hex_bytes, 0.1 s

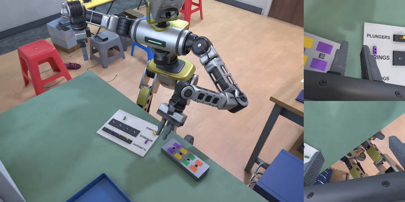R -329 622 1024, 0 100 0, -31 0 95, 110. L 36 786 642, -42 82 -40, -77 -8 63, 22. Base. Camera 879, 0 68 73, 100 1 0

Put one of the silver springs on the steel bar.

8008008008008008000008008D482A82B71F7D4CC5800800800
